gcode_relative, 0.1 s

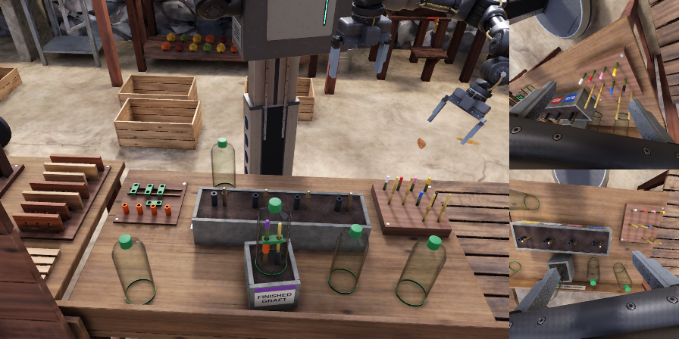R 457 26 1284, 0 0 -100, 0 100 0, 110. L 412 417 1021, 4 -50 -87, 87 45 -22, 110. Base. Camera 1250 -445 1689, -75 21 -63, 26 97 2

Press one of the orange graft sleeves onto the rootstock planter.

T2 G91 G1 X9.7 Y-15.5 Z-1.4 A1.0 B-2.1 C-6.3 S110.0
